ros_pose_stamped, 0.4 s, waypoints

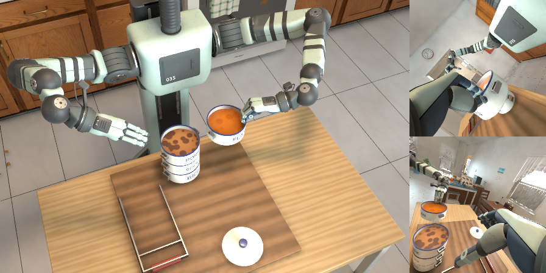R 432 -249 349, -18 50 -85, 75 63 21, 81, tips 13 -10 103, 18 89 104, 3 90 105, -11 90 102. L 398 117 211, -14 -51 -85, 24 81 -53, 0, tips 14 -34 103, 17 -44 106, 4 -42 105, -10 -47 101. Base. Camera 1158 -342 1239, -56 24 -79, 38 92 1
right_pose: {position: {x: 0.4321, y: -0.2489, z: 0.3487}, orientation: {x: -0.380, y: -0.883, z: -0.202, w: 0.190}}
right_gripper: {position: 0.0806}
right_thumb: {thumb_x: 0.0125, thumb_y: -0.0104, thumb_z: 0.1033}
right_index: {index_x: 0.0177, index_y: 0.0890, index_z: 0.1043}
right_middle: {middle_x: 0.0033, middle_y: 0.0896, middle_z: 0.1053}
right_ring: {ring_x: -0.0105, ring_y: 0.0899, ring_z: 0.1022}
left_pose: {position: {x: 0.3980, y: 0.1174, z: 0.2106}, orientation: {x: -0.135, y: -0.951, z: 0.275, w: 0.036}}
left_gripper: {position: 0.0000}
left_thumb: {thumb_x: 0.0140, thumb_y: -0.0340, thumb_z: 0.1032}
left_index: {index_x: 0.0175, index_y: -0.0440, index_z: 0.1058}
left_middle: {middle_x: 0.0039, middle_y: -0.0418, middle_z: 0.1055}
left_ring: {ring_x: -0.0100, ring_y: -0.0469, ring_z: 0.1012}
base: {forward: 0.0000, left: 0.0000, turn_left: 0.000}

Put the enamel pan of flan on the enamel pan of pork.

right_pose: {position: {x: 0.4315, y: -0.2491, z: 0.3488}, orientation: {x: -0.381, y: -0.882, z: -0.202, w: 0.189}}
left_pose: {position: {x: 0.3945, y: 0.0549, z: 0.2724}, orientation: {x: -0.138, y: -0.950, z: 0.277, w: 0.036}}
left_thumb: {thumb_x: 0.0180, thumb_y: -0.0667, thumb_z: 0.0830}
left_index: {index_x: 0.0154, index_y: -0.0193, index_z: 0.0918}
left_middle: {middle_x: 0.0042, middle_y: -0.0297, middle_z: 0.0976}
left_ring: {ring_x: -0.0103, ring_y: -0.0442, ring_z: 0.1000}
base: {forward: 0.0006, left: 0.0008, turn_left: 0.000}
